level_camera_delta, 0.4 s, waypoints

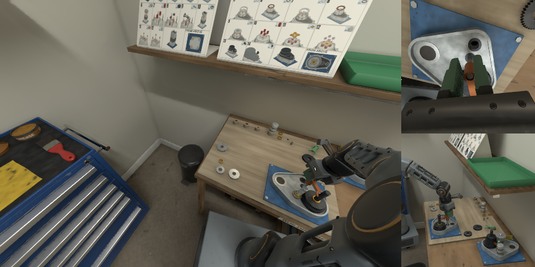R 436 493 245, 0 98 19, 100 0 0, 19. Base. Camera 1408, 0 72 69, 100 0 0

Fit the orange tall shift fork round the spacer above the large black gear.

R500533500500500500481 B500500500
